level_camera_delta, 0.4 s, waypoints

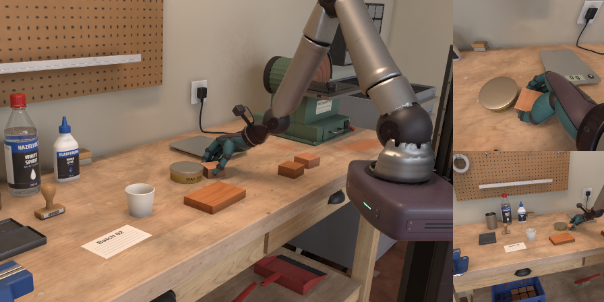R -22 464 1299, -53 81 -25, -47 -3 88, 51, tips 14 12 124, 21 78 125, 4 78 125, -12 78 122, -28 86 109. Camera 490, 2 30 95, 100 -5 0

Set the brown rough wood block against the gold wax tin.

R501502500500500500508t500495500i500505500m500504500r500505500l500504500
